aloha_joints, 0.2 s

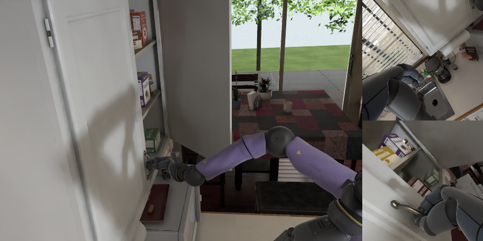R joints -54 139 17 72 32 -43 -147, 663 -588 1554, 99 -8 -14, -11 -98 -16, 0, tips 17 36 104, 26 43 106, 7 43 106. L joints 139 7 -83 107 -76 95 -79, 285 -42 1652, 0 0 -100, -100 0 0, 83, tips 17 11 104, 26 -92 107, 7 -92 107. Torso joints 730. Camera 470 421 2147, 6 -92 -38, -100 -4 -6
[2.424, 0.118, -1.447, 1.863, -1.330, 1.652, -1.374, 1.00, 0.017, 0.011, 0.104, 0.026, -0.092, 0.107, 0.007, -0.092, 0.107, -0.941, 2.432, 0.289, 1.249, 0.554, -0.749, -2.565, 0.00, 0.017, 0.036, 0.104, 0.026, 0.043, 0.106, 0.007, 0.043, 0.106, 0.730]

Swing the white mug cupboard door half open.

[2.426, 0.118, -1.445, 1.865, -1.328, 1.653, -1.371, 1.00, 0.017, 0.011, 0.104, 0.026, -0.092, 0.107, 0.007, -0.092, 0.107, -0.927, 2.423, 0.284, 1.272, 0.545, -0.758, -2.560, 0.00, 0.021, 0.064, 0.088, 0.026, 0.023, 0.092, 0.007, 0.032, 0.099, 0.730]
